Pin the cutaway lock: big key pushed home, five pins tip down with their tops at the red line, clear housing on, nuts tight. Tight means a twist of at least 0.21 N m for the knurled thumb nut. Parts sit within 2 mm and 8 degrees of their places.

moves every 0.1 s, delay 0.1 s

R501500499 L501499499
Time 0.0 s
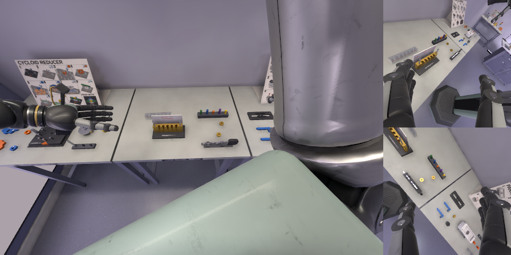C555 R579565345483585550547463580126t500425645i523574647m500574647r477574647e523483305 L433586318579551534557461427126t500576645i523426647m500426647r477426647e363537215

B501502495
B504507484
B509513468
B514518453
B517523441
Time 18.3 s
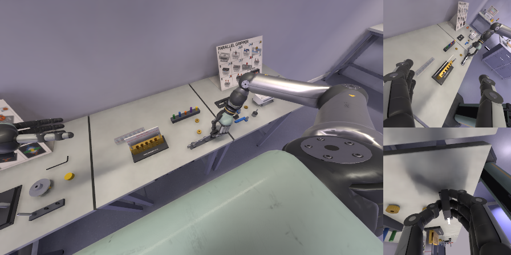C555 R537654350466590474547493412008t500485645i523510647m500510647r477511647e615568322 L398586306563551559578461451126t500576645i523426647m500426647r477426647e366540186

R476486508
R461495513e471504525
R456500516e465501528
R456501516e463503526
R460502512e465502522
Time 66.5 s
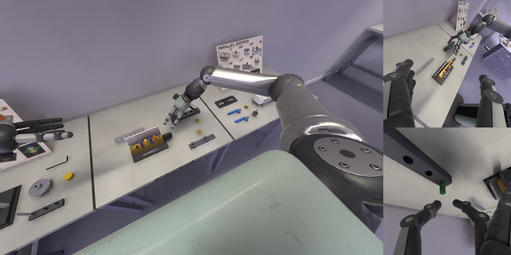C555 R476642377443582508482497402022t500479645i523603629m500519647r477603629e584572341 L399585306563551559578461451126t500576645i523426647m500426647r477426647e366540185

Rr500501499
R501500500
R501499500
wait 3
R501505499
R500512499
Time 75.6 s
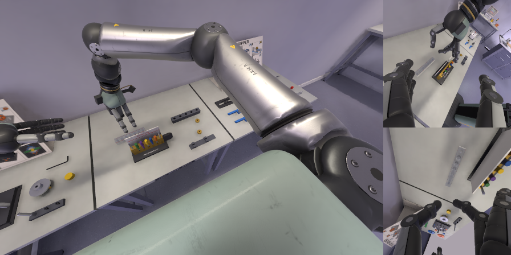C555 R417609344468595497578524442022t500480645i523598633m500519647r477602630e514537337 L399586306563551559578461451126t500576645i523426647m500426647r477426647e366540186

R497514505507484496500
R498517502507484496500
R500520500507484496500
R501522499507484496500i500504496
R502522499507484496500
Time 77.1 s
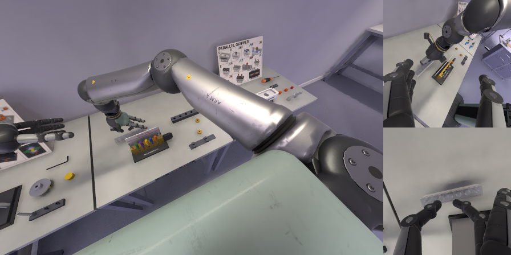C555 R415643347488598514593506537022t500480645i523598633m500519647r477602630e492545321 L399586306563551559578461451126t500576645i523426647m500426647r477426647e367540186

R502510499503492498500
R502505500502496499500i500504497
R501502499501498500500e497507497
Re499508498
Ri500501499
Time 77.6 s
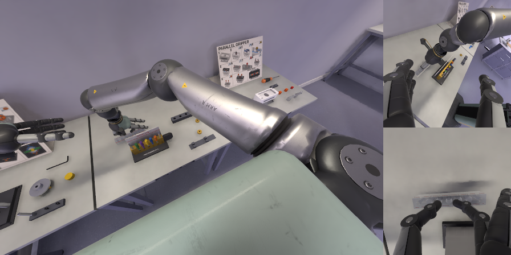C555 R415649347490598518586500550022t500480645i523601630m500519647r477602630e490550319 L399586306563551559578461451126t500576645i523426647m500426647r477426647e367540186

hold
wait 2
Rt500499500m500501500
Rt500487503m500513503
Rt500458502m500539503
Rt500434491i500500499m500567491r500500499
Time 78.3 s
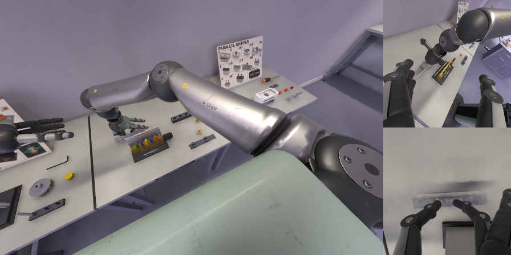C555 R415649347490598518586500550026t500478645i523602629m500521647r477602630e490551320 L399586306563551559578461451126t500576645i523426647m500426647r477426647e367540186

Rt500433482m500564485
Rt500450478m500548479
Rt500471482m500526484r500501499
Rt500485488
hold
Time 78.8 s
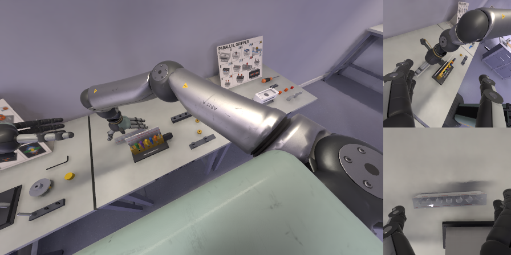C555 R415649347490598518586500550126t500405631i523602629m500597633r477601629e490551320 L399586306563551559578461451126t500576645i523426647m500426647r477426647e367540186

hold
R504506501500501500500
R505513502
R504515501500501500500
R503513500
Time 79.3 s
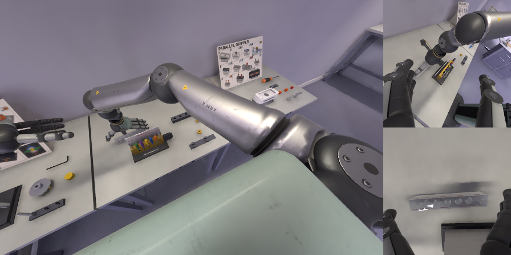C555 R415652347490598518587500549126t500398625i523602629m500602629r477602628e490552320 L399586307563551559578461451126t500576645i523426647m500426647r477426647e367540186

R502510499
R502508499
R502505499
R502502499
hold
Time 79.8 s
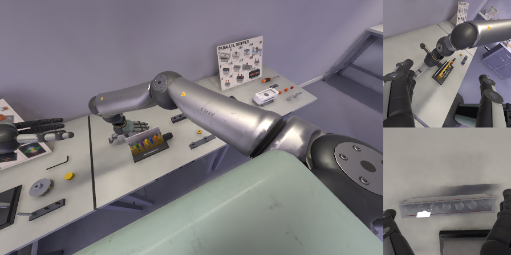C555 R416657347490598518587500549126t500397625i523602629m500602629r477602628e490556318 L399586306563551559578461451126t500576645i523426647m500426647r477426647e367540186

R502500499
hold
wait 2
Rt500504504i500496503m500496503r500496503
Rt500507507i500492505m500492505r500492505
Rt500510509i500489507m500489507r500489507
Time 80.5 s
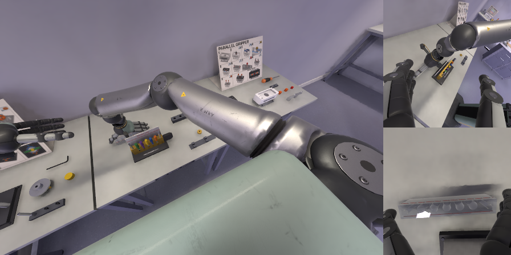C555 R416658347490598518587500549126t500399626i523600630m500601630r477601630e490557318 L399586306563551559578461451126t500576645i523426647m500426647r477426647e367540186

Rt500512510i500488508m500489507r500488508
Rt500513510i500489508m500494504r500488508
Rt500505503i500501500m500500499r500500499
Rt500513508i500498501m500494504r500498501
Rt500523511i500493503m500486508r500494503
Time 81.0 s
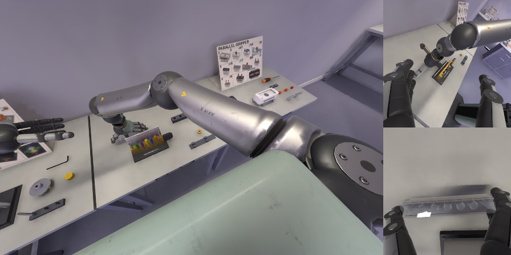C555 R415658347490598518587500549126t500407633i523589638m500596633r477588638e490557319 L399586307563551559578461451126t500576645i523426647m500426647r477426647e367540186

Rt500526511i500489504m500483510r500490505
Rt500528512i500487505m500476511r500487505
Rt500525511m500473513r500490504
Rt500523510i500494502m500471514
R503501500t500520509i500498501m500476512r500498501
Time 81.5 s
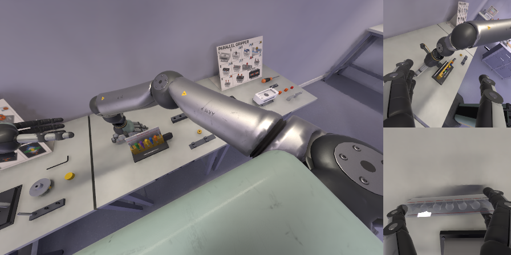C555 R415657348489598517587501549126t500412637i523575643m500597632r477575643e490556319 L399586307563551559578461451126t500576645i523426647m500426647r477426647e367540186

Ri500504500m500477512r500504500
R503501500501501499500i500512495r500513495
Ri500515493r500515493
Ri500515492r500515492
Rr500512493
Ri500508496r500509495
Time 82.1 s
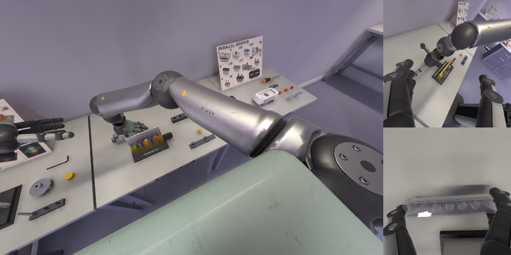C555 R415657348489598518587501548126t500412636i523588638m500597632r477588638e490556319 L399586307563551559578461451126t500576645i523426647m500426647r477426647e367540186

Ri500507496r500507495
Ri500506496r500506496
hold
hold
R505487498
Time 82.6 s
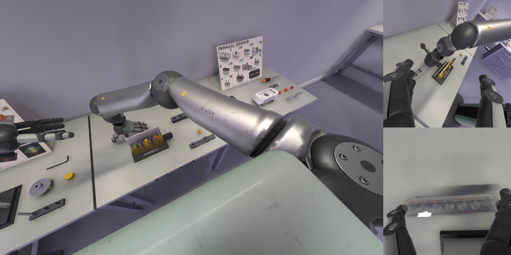C555 R415657348489598518587501548126t500412636i523599632m500597632r477601630e490556319 L399586307563551559578461451126t500576645i523426647m500426647r477426647e367540186

R508474496
R511464494
R516462490
R519460489
R519462488
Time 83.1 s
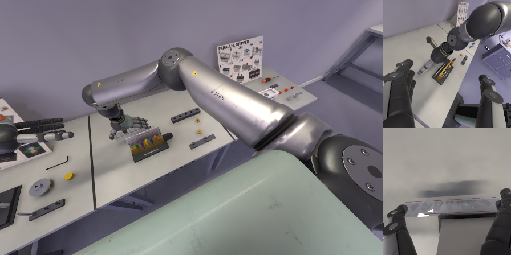C555 R421642344490598519588500548126t500413637i523599631m500597632r477601630e496546325 L399586306563551559578461451126t500576645i523426647m500426647r477426647e367540186

R518463488500501500500
R519464488
R522468486
R527474483e520475506
R532485480e521479507
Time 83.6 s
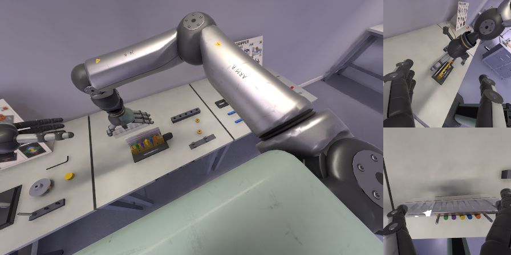C555 R431624337490598519588500547126t500413637i523599631m500597632r477601630e507531331 L399586306563551559578461451126t500576645i523426647m500426647r477426647e367540186

R533495478e520490509
R527504482499501500500e514500508
R520509488
R511507494
R505502497
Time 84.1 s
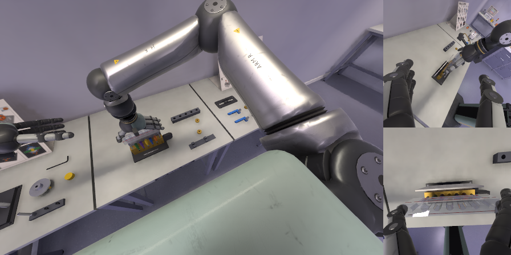C555 R445625329490598518588500547126t500413637i523599631m500597632r477601630e517526336 L399586306563551559578461451126t500576645i523426647m500426647r477426647e366540186

R503500498
hold
hold
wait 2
R501502500501500501500
R500506500501500502500
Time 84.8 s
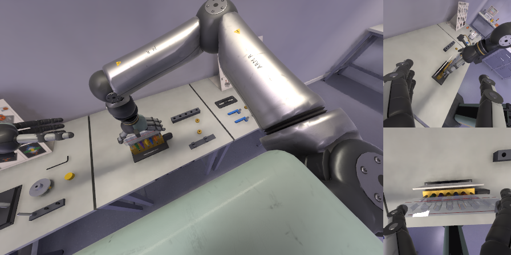C555 R445625328490598518588500547126t500413637i523599631m500597632r477601630e517527336 L399586306563551559578461451126t500576645i523426647m500426647r477426647e366540186

R501507499
R501506500
R501505499
R502504499
R502503499
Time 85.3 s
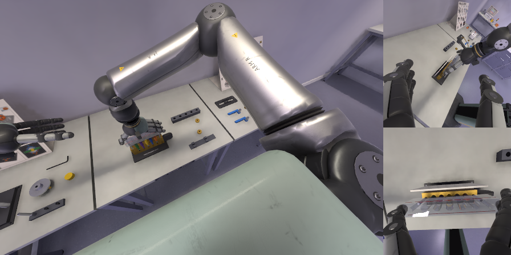C555 R445629329488597519588501547126t500412637i523599631m500597632r477601630e517529337 L399586306563551559578461451126t500576645i523426647m500426647r477426647e366540186

R502501500
R502500500
hold
hold
R502502500
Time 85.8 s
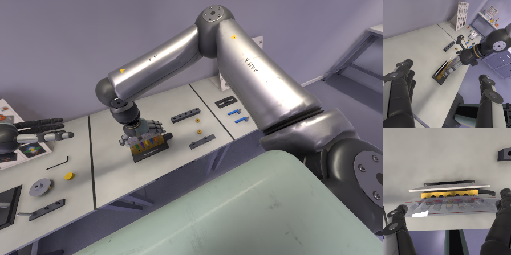C555 R445630329488597519588501547126t500412637i523599631m500597632r477601630e517530337 L399586306563551559578461451126t500576645i523426647m500426647r477426647e367540186

R502506500
R502508500
R502508500
R502508499
R502508499
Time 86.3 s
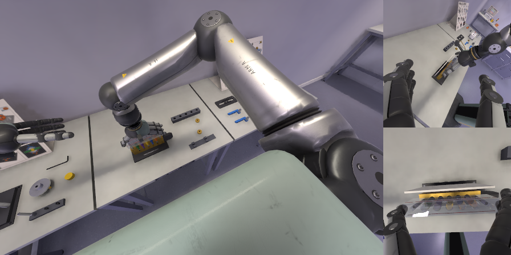C555 R445634329488597519589501547126t500412637i523599631m500596632r477601630e516532337 L399586307563551559578461451126t500576645i523426647m500426647r477426647e367540186

R502508500
R502509500
R502510499
R502510499
hold
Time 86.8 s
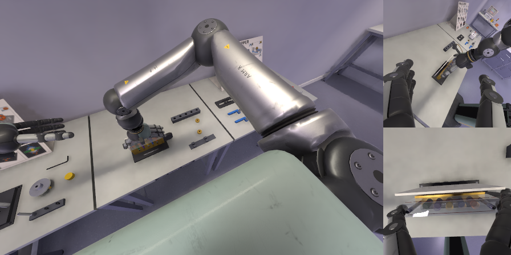C555 R445639329489597519589501547126t500412637i523599631m500597632r477601630e515536337 L399586307563551559578461451126t500576645i523426647m500426647r477426647e367540186

hold
R502499499
hold
Rt500515507i500503497m500483509r500502498
Rt500505503i500501500m500494504r500501500
Rt500499500i500499500m500501500
Ri500498502r500499501
Rt500500499i500498501m500501499
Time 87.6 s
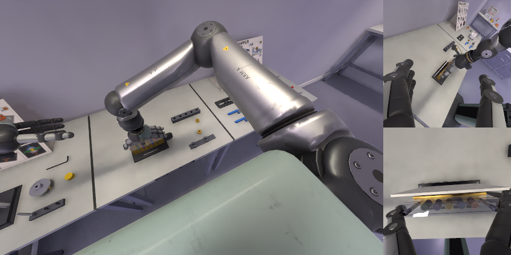C555 R445641329489597519589501546126t500410635i523600631m500598631r477602630e515537337 L399586306563551559578461451126t500576645i523426647m500426647r477426647e367540186

Rt500500499m500501500
Rt500498498m500503498
Rt500495496m500504497
hold
Rt500494495i500501499m500501499
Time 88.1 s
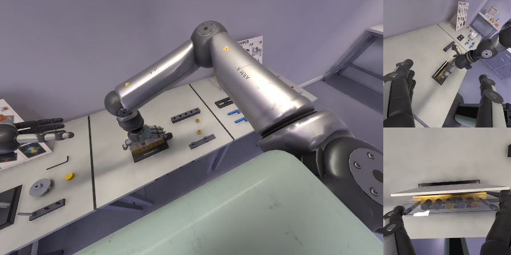C555 R445640329489597519588501547126t500408633i523599631m500602629r477601631e515537337 L399586306563551559578461451126t500576645i523426647m500426647r477426647e366540186

Rt500492494i500502499r500501499
Rt500493494i500503498r500501498
Rt500494495i500502498
hold
R501498500r500501499
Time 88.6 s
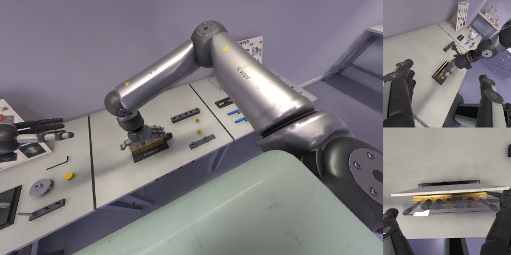C555 R445640329488597519588501547126t500399626i523602629m500602629r477601629e515537337 L399586306563551559578461451126t500576645i523426647m500426647r477426647e366540186

R501490500i500501499
R502481500
R502474499
R502474499
R501478500
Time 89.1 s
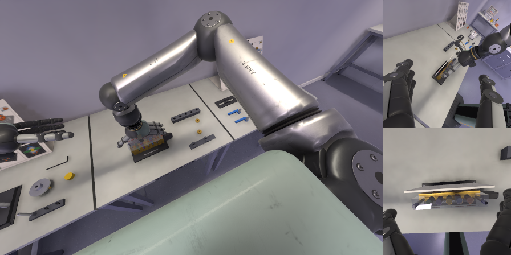C555 R445632329488597519588501547126t500398625i523602629m500602629r477602629e516532337 L399586306563551559578461451126t500576645i523426647m500426647r477426647e366540186

R501484499
hold
R501497499
hold
R502499500
hold
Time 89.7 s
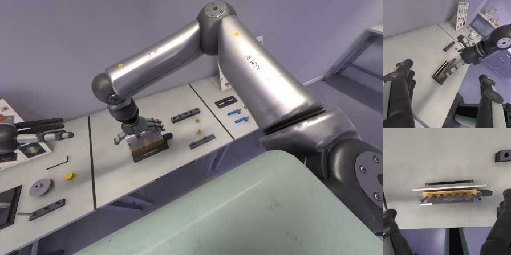C555 R445627329488597519588501547126t500398625i523602629m500602629r477602629e517528337 L399586306563551559578461451126t500576645i523426647m500426647r477426647e366540186

Rt500503503m500497503
Rt500511510m500488509r500501500
Rt500520517i500500501m500478515r500500501
Rt500524517i500499502m500476515
Ri500500501m500482510r500500501
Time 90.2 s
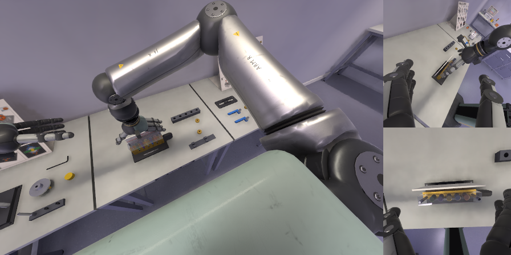C555 R445627329488597519588501547126t500405632i523603628m500592637r477603629e518528337 L399586306563551559578461451126t500576645i523426647m500426647r477426647e366540186

hold
Rt500506503
hold
R502499500500501501500t500503501m500497501
R508498504499507503500t500506500m500494500
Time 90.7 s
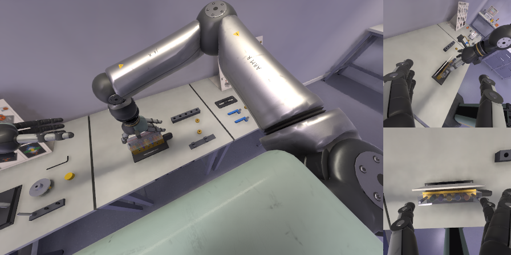C555 R445627329488597519588501547126t500424645i523603629m500575646r477601630e518528337 L399586306563551559578461451126t500576645i523426647m500426647r477426647e366540186

R515497509497514505500t500509500m500491500
R518497511496518506500t500511500m500490500
R518498511496518506500t500511500m500490500
R518498511496518506500t500509500m500489500
R517498511496518506500t500507500m500489500
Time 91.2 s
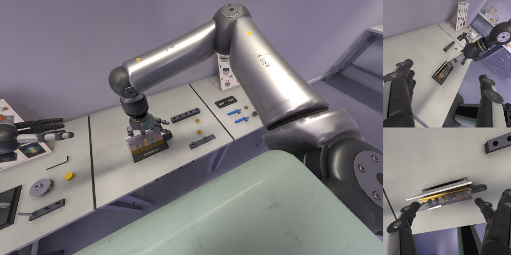C555 R451626333485597517597511524109t500436645i523603629m500562647r477601631e528530342 L399586306563551559578461451126t500576645i523426647m500426647r477426647e366540186

R517500510497517506500t500506500m500489500e522503506
R518501510496517506500t500506500m500489500
R518500511496517506500t500507500m500489500
R518501511496518505500t500507500m500489500
R517502510496518505500t500508500m500488500
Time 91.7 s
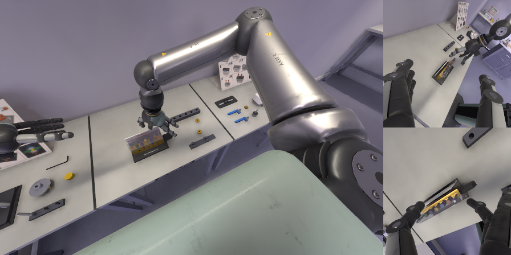C555 R460626339479596516597523490084t500445646i523603629m500546647r477601631e542533346 L399586306563551559578461451126t500576645i523426647m500426647r477426647e366540186

R517503510496518506500t500509500m500488500
R517504511496518506500t500509500m500488500
R517504510496517506500t500509500m500495500
R517504510497517506500t500509499m500495499
R517505510497518506500t500509499
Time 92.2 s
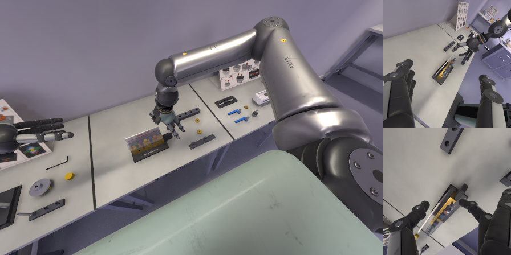C555 R468628345475595517585530456057t500456646i523603629m500530647r477601631e555538348 L399586306563551559578461451126t500576645i523426647m500426647r477426647e366540185

R517506510496517506500t500510500m500497500
R516506510496517506500t500510500
R516507510496517506500t500507499i500499501m500489498r500501499
R517507510496518506500t500501500i500500499m500499500r500502498e522507497
R517507509496518506500t500502500m500501500
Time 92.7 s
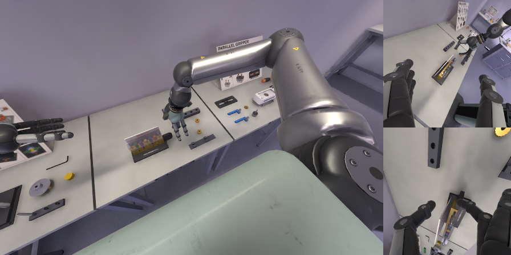C555 R477632351470593519562534429040t500468645i523602629m500526646r477601631e568544347 L399586306563551559578461451126t500576645i523426647m500426647r477426647e366540185

R517507509497518506500t500502500m500505501
R516508510497517506500i500504497
R516508510496517506500i500504496
R517508510496518506500
R517507510496517506500i500501499
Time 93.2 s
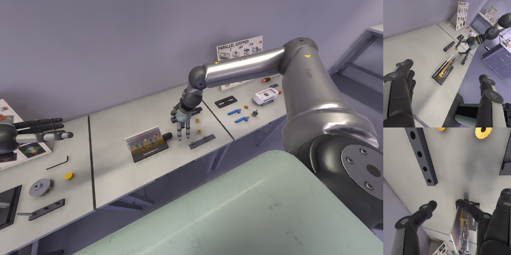C555 R485636357467591523531534411039t500470645i523602630m500527646r477601631e580548345 L399586306563551559578461451126t500576645i523426647m500426647r477426647e366540186

R516507509496517506500
R516507509497517506500
R516508509497518506500
R516507509496518506500
R516507509496517506500e512504493
